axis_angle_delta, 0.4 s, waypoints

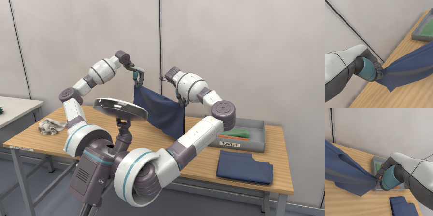R 791 118 1095, -1 -1 -100, 100 -2 -1, 0, tips 22 50 152, 30 70 154, 6 67 153. L 803 535 1137, 0 0 -100, -100 2 0, 0, tips 22 -46 154, 31 -67 156, 6 -65 155. Base. Camera -570 -907 1799, 69 61 -40, 66 -75 -2

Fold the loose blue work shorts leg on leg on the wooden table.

right position: -1.0 -0.6 0.2; rotation: 0.03 -0.01 -1.00 7.3; thumb: 0.1 1.2 -0.4; index: -0.1 -1.1 -0.4; middle: 0.0 0.0 0.0
left position: 4.1 -1.1 0.0; rotation: -0.02 -0.08 -1.00 7.4; thumb: 0.1 -2.1 -0.7; index: -0.1 1.5 -0.6; middle: 0.0 0.6 -0.4
base: 0.0 0.0 0.0
